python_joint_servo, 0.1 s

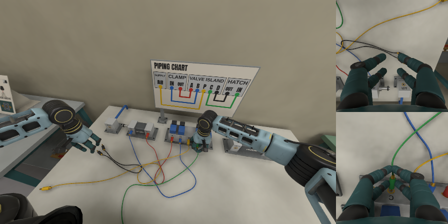R joints 71 27 -89 86 76 -82 -38, 482 -87 54, -3 1 -100, -13 99 1, 0, tips 19 -5 131, 19 5 131, -19 12 130, -19 -12 130. L joints 69 103 -78 125 88 -80 -67, 331 421 155, 0 0 -100, 0 100 0, 23, tips 19 20 131, 19 -20 131, -19 -20 131, -19 19 131. Torso joints 773. Base. Head 11 43. Camera 134 18 629, 72 14 -68, 19 -98 0
right.servo_j([1.243, 0.470, -1.555, 1.494, 1.320, -1.428, -0.662])
right.gripper.move(0.000)
right.move_thumb(0.019, -0.005, 0.131)
right.move_index(0.019, 0.005, 0.131)
right.move_middle(-0.019, 0.012, 0.130)
right.move_ring(-0.019, -0.012, 0.130)
left.servo_j([1.200, 1.791, -1.361, 2.183, 1.541, -1.399, -1.164])
left.gripper.move(0.023)
left.move_thumb(0.019, 0.020, 0.131)
left.move_index(0.019, -0.020, 0.131)
left.move_middle(-0.019, -0.020, 0.131)
left.move_ring(-0.019, 0.019, 0.131)
torso.move(0.773)
base.move(0.000, 0.000, 0.000)
head.move(0.191, 0.751)

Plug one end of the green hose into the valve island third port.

right.servo_j([1.245, 0.450, -1.550, 1.444, 1.324, -1.425, -0.692])
right.move_thumb(0.019, 0.022, 0.112)
right.move_index(0.019, -0.032, 0.101)
right.move_middle(-0.019, -0.024, 0.105)
right.move_ring(-0.019, 0.023, 0.105)
left.servo_j([1.199, 1.787, -1.360, 2.180, 1.541, -1.400, -1.163])
left.move_ring(-0.019, 0.020, 0.131)
